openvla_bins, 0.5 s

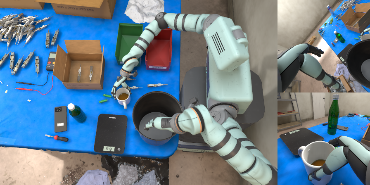R -94 16 1386, 24 87 43, -95 30 -8, 74, tips 12 -7 104, 17 81 106, 3 77 106. L 81 126 884, 3 37 93, 100 6 -6, 81, tips 13 10 103, 18 -89 104, 3 -89 105. Camera 1361, -3 -37 -93

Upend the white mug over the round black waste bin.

127 115 94 128 128 128 185 128 128 128 128 128 128 128 129 128 128 128 128 128 128 128 255 128 128 128 128 128 128 128 128 128
